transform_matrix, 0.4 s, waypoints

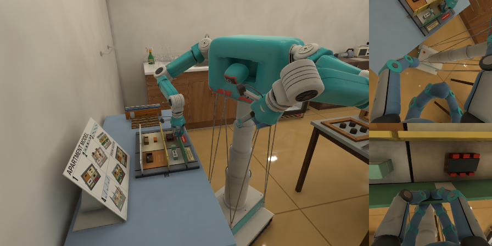R 337 -210 86, -6 -6 -100, -96 -26 8, 8, tips 0 -11 122, 11 0 122, 0 10 123, -11 0 123. L 462 302 396, -22 -61 -76, -25 -72 65, 72, tips 0 102 102, 33 0 123, 0 17 79, -33 0 123. Base. Camera 965 589 681, -57 -68 -46, -76 66 -2
right matrix: 0.268 -0.961 -0.064 0.337 -0.963 -0.264 -0.058 -0.210 0.039 0.077 -0.996 0.086; gripper: 0.008; thumb: 0.000 -0.011 0.122; index: 0.011 0.000 0.122; middle: 0.000 0.010 0.123; ring: -0.011 0.000 0.123
left matrix: 0.943 -0.247 -0.225 0.462 -0.334 -0.720 -0.609 0.302 -0.011 0.649 -0.761 0.396; gripper: 0.072; thumb: 0.000 0.102 0.102; index: 0.033 0.000 0.123; middle: 0.000 0.017 0.079; ring: -0.033 0.000 0.123
base: 0.000 0.000 0.000

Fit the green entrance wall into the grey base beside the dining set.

right matrix: 0.268 -0.961 -0.063 0.334 -0.963 -0.264 -0.058 -0.208 0.039 0.077 -0.996 0.084; gripper: 0.000; thumb: 0.000 -0.005 0.119; index: 0.004 -0.003 0.119; middle: 0.001 0.004 0.119; ring: -0.004 -0.002 0.119
left matrix: 0.941 -0.254 -0.221 0.462 -0.337 -0.721 -0.606 0.302 -0.006 0.645 -0.764 0.396
base: 0.000 0.000 -0.001
